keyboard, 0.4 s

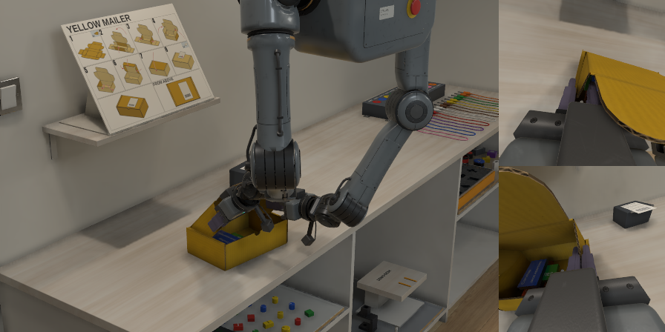R 57 856 1991, -71 18 69, 70 1 72, 6. L -85 847 1839, -51 71 49, 66 -4 75, 24. Base. Camera 969, 0 35 94, 100 1 0

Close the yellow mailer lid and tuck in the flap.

R> x6 L> a18 r46 s42 k8 e13 j2
